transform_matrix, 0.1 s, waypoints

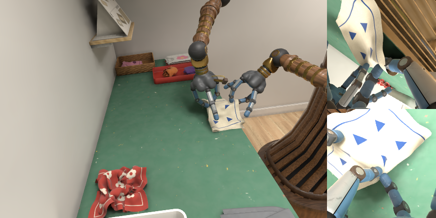R 640 12 70, -17 0 -99, 98 2 -17, 0, tips 0 -11 179, 140 0 161, 0 7 175, -141 0 161. L 516 9 69, 71 1 -71, -70 -1 -71, 0, tips 0 11 179, 139 0 161, 1 -7 175, -140 0 160. Base. Camera 869 934 644, 0 -85 -52, -99 7 -10
right matrix: -0.020 0.985 -0.172 0.640 1.000 0.020 -0.001 0.012 0.002 -0.172 -0.985 0.070; gripper: 0.000; thumb: 0.000 -0.011 0.179; index: 0.140 0.000 0.161; middle: 0.000 0.007 0.175; ring: -0.141 0.000 0.161
left matrix: 0.019 -0.705 0.709 0.516 -1.000 -0.015 0.012 0.009 0.002 -0.709 -0.705 0.069; gripper: 0.000; thumb: 0.000 0.011 0.179; index: 0.139 0.000 0.161; middle: 0.001 -0.007 0.175; ring: -0.140 0.000 0.160
base: 0.000 0.000 0.000

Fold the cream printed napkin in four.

right matrix: -0.019 0.985 -0.171 0.650 1.000 0.019 -0.001 0.011 0.002 -0.171 -0.985 0.090; thumb: 0.000 -0.005 0.176; index: 0.141 0.000 0.160; middle: 0.000 0.000 0.171; ring: -0.140 0.000 0.161
left matrix: 0.019 -0.705 0.709 0.526 -1.000 -0.014 0.013 0.008 0.001 -0.709 -0.705 0.089; thumb: 0.000 0.005 0.176; index: 0.140 0.000 0.160; middle: 0.000 0.003 0.168
base: -0.001 -0.001 0.000
